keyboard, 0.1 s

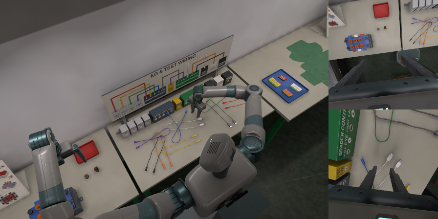R 179 1424 951, 0 100 0, 64 0 -77, 47. L -463 970 374, 0 100 0, 85 0 53, 128. Base. Camera 1513, -3 82 57, 100 4 0

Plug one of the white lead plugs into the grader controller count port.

R> d3 f8 w1 e5
